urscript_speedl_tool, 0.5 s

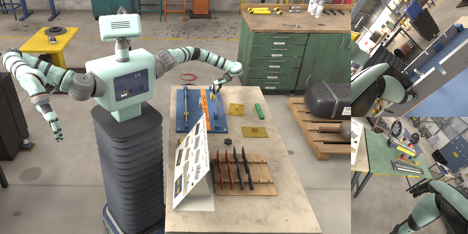R -452 715 940, 0 100 0, 58 0 -82, 81, tips 13 -10 103, 18 89 104, 3 90 105. L 268 1015 1761, -8 100 0, 99 8 10, 0, tips 10 -34 104, 16 -46 105, 1 -48 108. Base. Camera 1151, 0 57 82, 100 0 0

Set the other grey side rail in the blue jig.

speedl(in_tool([0.000, 0.000, 0.000, 0.00, 0.00, 0.00]), a=5) # right
rq_move(0) # right
set_thumb([0.000, 0.000, 0.000]) # right
set_index([0.000, 0.000, 0.000]) # right
set_middle([0.000, 0.000, 0.000]) # right
speedl(in_tool([0.015, -0.001, 0.046, -0.01, 0.00, 0.09]), a=5) # left
rq_move(255) # left
set_thumb([0.000, 0.000, 0.000]) # left
set_index([0.000, 0.000, 0.000]) # left
set_middle([0.000, 0.000, 0.000]) # left
set_base([0.000, 0.000, 0.000])
